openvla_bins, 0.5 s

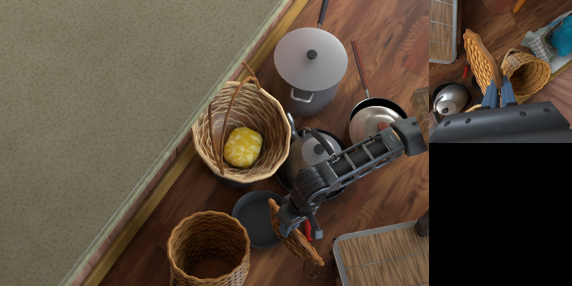R 193 229 1869, -18 57 80, -81 37 -45, 11. Camera 2257, 2 -41 -91

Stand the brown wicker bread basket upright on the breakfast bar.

114 133 34 143 122 79 0
